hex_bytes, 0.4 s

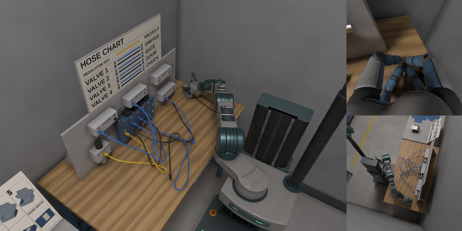R 109 1122 1453, -52 61 60, 82 56 14, 23, tips 0 -22 156, 19 0 155, 0 20 155, -20 0 155. Base. Camera 1146, 1 69 73, 100 -1 0

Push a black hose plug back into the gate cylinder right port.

7F680A800800800800FFF8008987AD74180077980071975C8E7800756800800800
